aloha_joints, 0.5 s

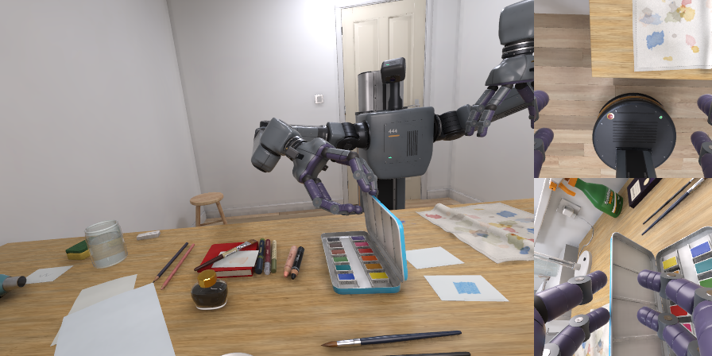R joints -42 104 36 85 -27 40 -90, 766 -387 130, 68 55 -48, -4 -62 -78, 31, tips 22 -25 176, 22 25 176, -22 25 176, -22 -25 176. L joints 120 40 -91 90 -66 108 -36, 527 92 207, 0 0 -100, 0 -100 0, 151, tips 22 88 176, 22 -88 176, -22 -88 176, -22 88 176. Torso joints 314. Camera 1244 -528 298, -97 -7 -22, -5 99 -11
[2.094, 0.697, -1.583, 1.568, -1.157, 1.888, -0.635, 1.00, 0.022, 0.088, 0.176, 0.022, -0.088, 0.176, -0.022, -0.088, 0.176, -0.022, 0.088, 0.176, -0.732, 1.819, 0.620, 1.490, -0.467, 0.698, -1.579, 0.20, 0.022, -0.025, 0.176, 0.022, 0.025, 0.176, -0.022, 0.025, 0.176, -0.022, -0.025, 0.176, 0.314]

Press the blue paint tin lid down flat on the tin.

[2.093, 0.693, -1.584, 1.561, -1.157, 1.888, -0.638, 1.00, 0.022, 0.088, 0.176, 0.022, -0.088, 0.176, -0.022, -0.088, 0.176, -0.022, 0.088, 0.176, -0.574, 1.886, 0.468, 1.463, -0.745, 0.721, -1.519, 0.20, 0.022, -0.025, 0.176, 0.022, 0.024, 0.176, -0.022, 0.024, 0.176, -0.022, -0.024, 0.176, 0.313]
